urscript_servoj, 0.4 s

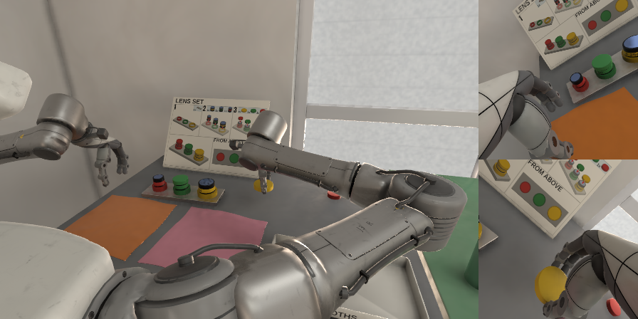R joints 65 69 -56 120 56 -78 68, 666 -264 939, 2 0 -100, 100 -2 2, 52, tips 12 12 134, 26 80 135, 6 80 135, -11 46 61. L joints 70 60 -48 137 62 -101 84, 565 160 992, 0 0 -100, -100 0 0, 60, tips 12 -13 134, 26 -89 136, 7 -89 135, -11 -43 71. Torso joints 586. Base. Camera -78 -308 1338, 91 14 -40, 15 -99 -2
servoj([1.1372, 1.2063, -0.9792, 2.0973, 0.9803, -1.3633, 1.1825]) # right
rq_move(128) # right
set_thumb([0.012, 0.012, 0.134]) # right
set_index([0.026, 0.080, 0.135]) # right
set_middle([0.006, 0.080, 0.135]) # right
set_ring([-0.011, 0.046, 0.061]) # right
servoj([1.2285, 1.0495, -0.8446, 2.3890, 1.0866, -1.7548, 1.4580]) # left
rq_move(108) # left
set_thumb([0.012, -0.013, 0.134]) # left
set_index([0.026, -0.089, 0.136]) # left
set_middle([0.007, -0.089, 0.135]) # left
set_ring([-0.011, -0.043, 0.071]) # left
set_torso([0.586])
set_base([0.000, 0.000, 0.0000])

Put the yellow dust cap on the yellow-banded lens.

servoj([1.2565, 1.0156, -1.0322, 2.0559, 0.9667, -1.4487, 1.2411]) # right
rq_move(165) # right
set_thumb([0.015, 0.050, 0.126]) # right
set_index([0.024, 0.063, 0.131]) # right
set_middle([0.006, 0.063, 0.130]) # right
set_ring([-0.011, 0.047, 0.060]) # right
servoj([1.2339, 1.0520, -0.8423, 2.3884, 1.0941, -1.7548, 1.4584]) # left
set_thumb([0.012, -0.012, 0.134]) # left
set_middle([0.007, -0.088, 0.135]) # left
set_torso([0.584])
set_base([0.000, 0.000, 0.0001])
